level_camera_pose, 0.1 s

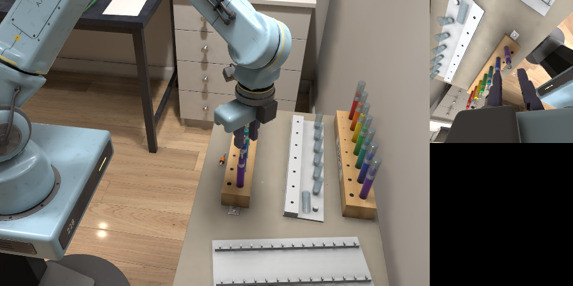R 72 507 588, 0 100 0, -78 -1 -63, 26. Camera 684, 0 67 74, 100 -1 0
R518627397500600500422499437026

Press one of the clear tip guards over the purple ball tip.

R527626397499600500422499437026
